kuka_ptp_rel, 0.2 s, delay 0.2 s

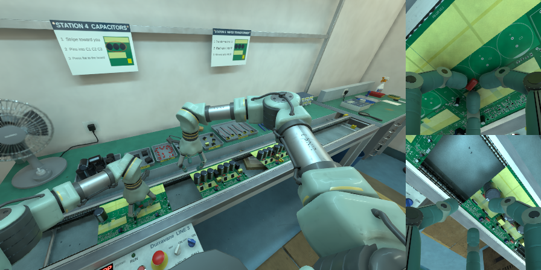R joints 100 37 -109 90 -108 91 -82, 544 -183 220, 0 0 -100, 28 -96 0, 45, tips 0 -30 147, 27 15 147, -27 15 147. L joints 75 9 -94 69 -133 97 -66, 551 48 70, 0 1 -100, -15 -99 -1, 18, tips 0 17 133, 15 -9 133, -15 -9 133. Torso joints 365. Base. Head -27 34. Camera 106 2 694, 73 -40 -55, -46 -89 3

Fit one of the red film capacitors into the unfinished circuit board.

R: PTP_REL {A1 -0.01, A2 -0.01, A3 0.00, A4 -0.05, A5 0.01, A6 0.00, A7 -0.04}
R: GRIP(45.3)
L: PTP_REL {A1 0.00, A2 -0.02, A3 -0.01, A4 -0.06, A5 0.02, A6 -0.01, A7 -0.03}
L: GRIP(8.1)
L: SET_index({index_x -0.3, index_y 1.2, index_z 0.1})
